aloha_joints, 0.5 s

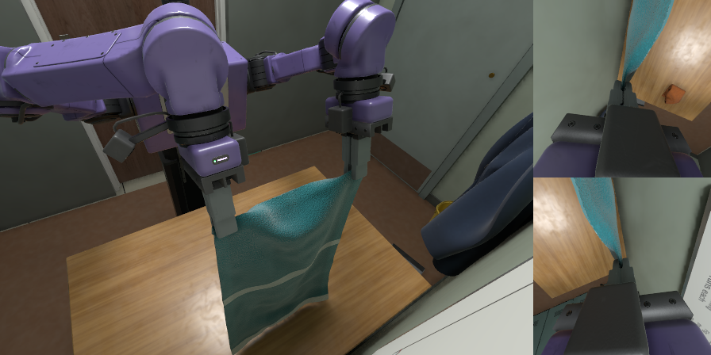R joints 128 23 78 67 -41 -108 -12, 618 -126 1296, 40 0 -92, 92 0 40, 4. L joints 122 23 88 67 -45 -115 -8, 618 120 1296, 40 0 -92, -92 0 -40, 6. Torso joints 797. Base. Camera 811 -199 1597, -58 40 -71, 50 86 8
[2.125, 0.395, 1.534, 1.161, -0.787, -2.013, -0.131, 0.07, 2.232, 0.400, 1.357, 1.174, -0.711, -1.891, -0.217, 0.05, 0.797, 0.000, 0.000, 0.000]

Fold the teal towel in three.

[2.090, 0.599, 1.465, 1.600, -0.577, -2.044, 0.119, 0.08, 2.224, 0.591, 1.292, 1.609, -0.546, -1.915, 0.007, 0.00, 0.797, 0.000, 0.000, 0.000]
